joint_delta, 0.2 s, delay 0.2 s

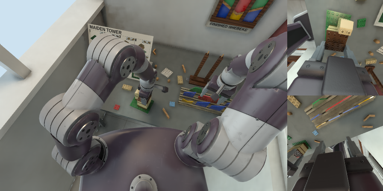R joints 35 -13 41 114 0 38 0, 280 -343 220, 1 0 -100, -58 -82 0, 71. L joints -39 24 34 95 -1 26 99, 353 -44 108, 1 0 -100, 87 -49 1, 63. Torso joints 693. Base. Camera 4 -5 790, 47 -3 -88, -6 -100 0

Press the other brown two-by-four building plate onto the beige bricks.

R499501499498500502501500 L497517507492491485511490 T499 B500500500
